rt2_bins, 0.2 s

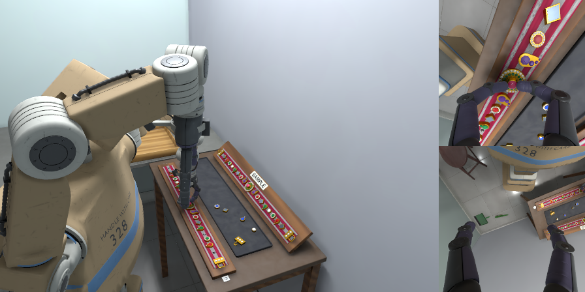R 279 -99 540, 0 0 -100, 0 100 0, 126, tips 0 -74 146, 0 74 147. L 202 451 31, 0 0 -100, 57 82 0, 12, tips 0 15 130, 0 -14 130. Base. Camera 357 -689 947, -3 87 -49, 100 4 2

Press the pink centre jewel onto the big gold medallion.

0 128 128 128 128 128 128 0 128 128 128 128 128 128 128 128 123 128 128 128 255 128 126 127 128 130 126 128 128 128
